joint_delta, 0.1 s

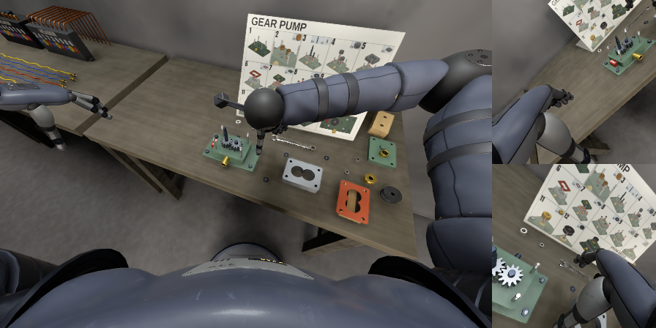R joints 95 22 -98 120 59 -101 119, 468 -52 998, 1 0 -100, 92 -39 1, 96, tips 15 -13 123, 24 106 124, 6 106 125, -10 40 66, -21 39 60. L joints 79 101 -65 120 106 -64 -10, 400 399 1093, 0 0 -100, -87 50 0, 96, tips 15 12 123, 21 -106 124, 4 -106 125, -13 -107 122, -28 -104 102. Torso joints 708. Base. Head 1 58. Camera 119 2 1404, 52 1 -85, 2 -100 0

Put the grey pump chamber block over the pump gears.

R506583472582482514507500t500500500i500500500m500500500r500500500l500500500 L502499504499502494501500 T497 B500500500
